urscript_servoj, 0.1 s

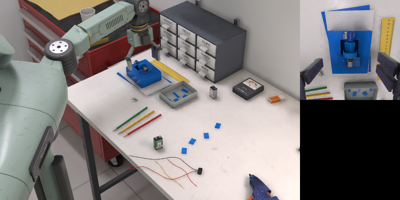R joints -1 99 92 40 78 95 -80, 870 -246 80, -4 -6 -100, 65 -76 1, 107. Torso joints 574. Camera -553 -476 1061, 77 11 -63, 12 -99 -4
servoj([-0.0117, 1.7258, 1.6095, 0.6971, 1.3688, 1.6622, -1.3985])
rq_move(27)
set_torso([0.574])

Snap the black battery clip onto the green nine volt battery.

servoj([-0.1225, 1.7750, 1.5763, 0.9584, 1.3739, 1.5997, -1.4512])
rq_move(44)
